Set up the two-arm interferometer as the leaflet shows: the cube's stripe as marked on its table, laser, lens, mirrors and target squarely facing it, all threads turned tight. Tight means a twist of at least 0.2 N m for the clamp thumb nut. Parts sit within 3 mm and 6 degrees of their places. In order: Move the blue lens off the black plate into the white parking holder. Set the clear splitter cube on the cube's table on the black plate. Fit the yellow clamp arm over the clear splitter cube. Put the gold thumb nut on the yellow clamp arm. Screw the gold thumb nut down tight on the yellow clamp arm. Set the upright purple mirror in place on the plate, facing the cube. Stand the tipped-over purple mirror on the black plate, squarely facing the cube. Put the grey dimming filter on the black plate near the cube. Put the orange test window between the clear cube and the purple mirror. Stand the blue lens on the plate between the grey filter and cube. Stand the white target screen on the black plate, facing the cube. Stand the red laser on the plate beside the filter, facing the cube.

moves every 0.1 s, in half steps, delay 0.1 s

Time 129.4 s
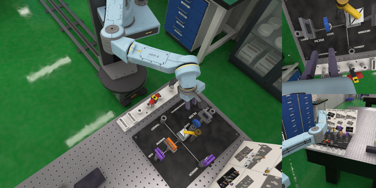C560 R553682344522594473423499436032e472644399

R445506611530500522500e457450513
R448504603527502521500e465454514
R457504585523502518500e473464512
R471504562517500512500
R483502534510500508500
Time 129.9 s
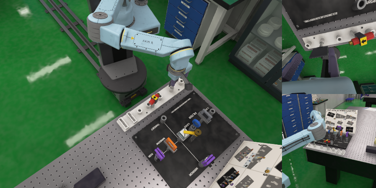C560 R540683372503600495423500437072e461632402

R493502514
hold
hold
hold
R501514502
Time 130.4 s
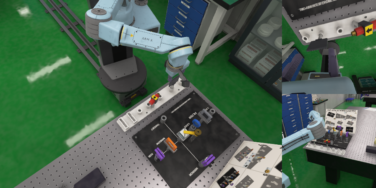C560 R537683376500600500423500437072e460630403

R501528502
R503536501e497530493
R503536503
R503528503
R503518503500500500460
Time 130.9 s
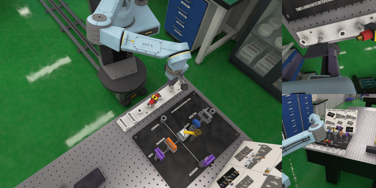C560 R538691377500600500423500437072e460635401

R503508501499500498460
R500502500500500500460
R500500500500500500460
R500500500500500500490
R500500500500500500490
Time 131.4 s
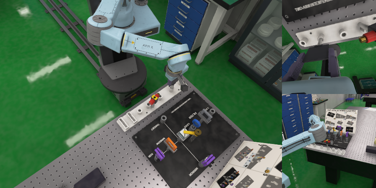C560 R538693377500600500423500437059e460636401

R500498500500500500490
R500486500
R500472500
R500460500e501476506
R499456498500496500500e501478506
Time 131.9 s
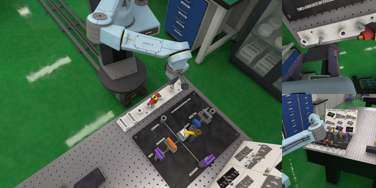C560 R538689377500600500423500437059e461634402

R499470492500478500500e503496501
R500486485500458500500e502518495
R500496476500442500500e507532490
R499496474500434500500e508536490
R499496474500432500500e513536490
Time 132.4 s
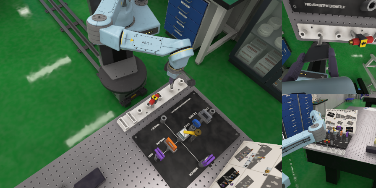C560 R538683373500600500449500414059e461635401

R499496474500432500500e516534491
R499496474500432500500e514536492
R499496474498430501500e518534492
R501498473498430501500e519534494
R502498475500430500500e519538494
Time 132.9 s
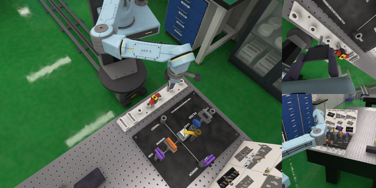C560 R538682366500600499512499401059e464645399

R499498474500430500500e522534495
R499498474500430500500e523532496
R502498475500430500500e521524497
R499496474498432501500e519510498
R499500474498432501500e513500501
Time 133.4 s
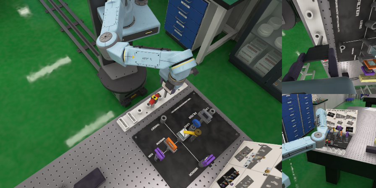C560 R538681359501600500571500429059e469654398

R499500474500432500500e515496500
R499494474500432500500e516496502
R499496474500430500500e520502500
R500496476498430501500e516502502
R497496475498430501500e516496502
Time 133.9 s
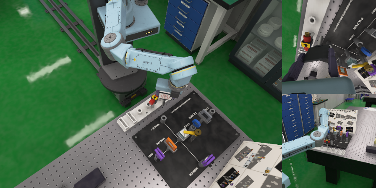C560 R538681352500600500599500487059e474654398

R499500474500430500500e521502502
R502496475500432500500e523498503
R500498476498436501500e522496501
R499498478498442501500e518492501
R499498483500456500500e511492504
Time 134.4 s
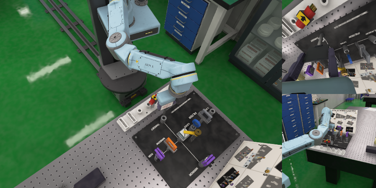C560 R537681345500600500588500548059e480654398

R498500490500472500500
R500498496500484500500
hold
hold
hold
R498504501497502499500
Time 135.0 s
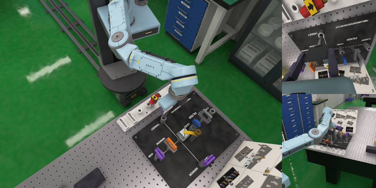C560 R537681343500600501577500564059e482653398

R498510501
R498514501
R500516500
R500522500
R500528500
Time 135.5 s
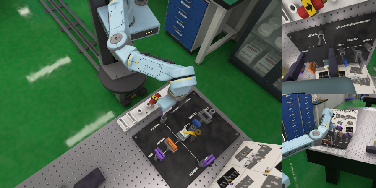C560 R537683343501600499577500563059e481655398

R501534502
R501532502
R501526502
R503514501
R503506501
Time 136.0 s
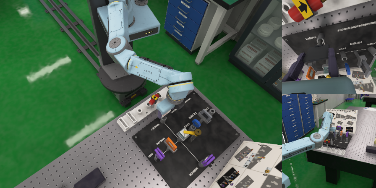C560 R537691343500600499578501563059e479661398

hold
hold
hold
R501500502502500499513
hold
hold
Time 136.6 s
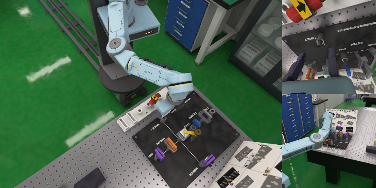C560 R537692343500600499578501563060e479661398

hold
R500500500
R503498503
R503490503
R503478503
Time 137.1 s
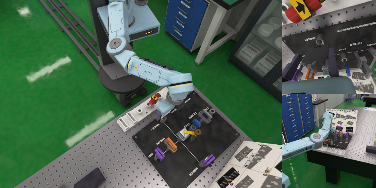C560 R537692344500600500578500563072e480661398

R503464501e507478501
R502450499e508468503
R495456502498512501500e496468502
R485474505495536504500e482470499
R474492505495556509464e472476502
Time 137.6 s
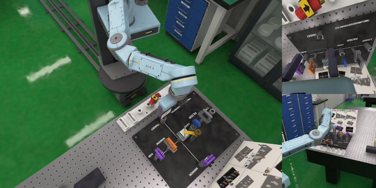C560 R538682344500600499580501560072e480654398

R470500507498566510500
R468510508499572512500
R469512510499572512500
R467518510500572511500e483478501
R467520510502572510500e486480502
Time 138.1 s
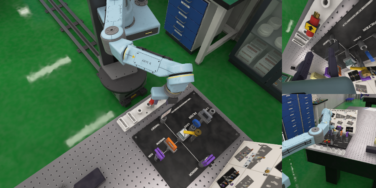C560 R530683346490599499599510504036e474646399

R472520511504568509500e491478504
R474518510504562509500e495484502
R478514505503548507500
R485510505504534505500
R493504503503520503500
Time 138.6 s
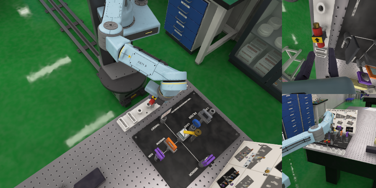C560 R522688349484598509583519448036e471642399

hold
R500500500
R500500500500500500500
hold
R497508503
R494522507
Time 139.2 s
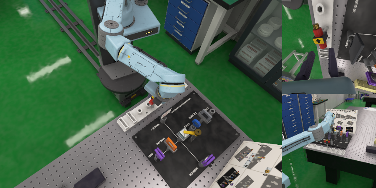C560 R521689349483598512578521441036e471641399

R491532509
R492534510
R491530509
R492524506
R495514502500500500464
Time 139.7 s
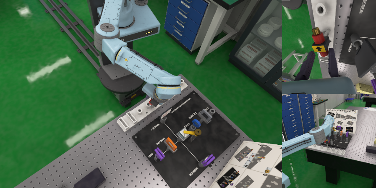C560 R519696351483598512578521441036e466644399

R498506501
hold
hold
hold
hold
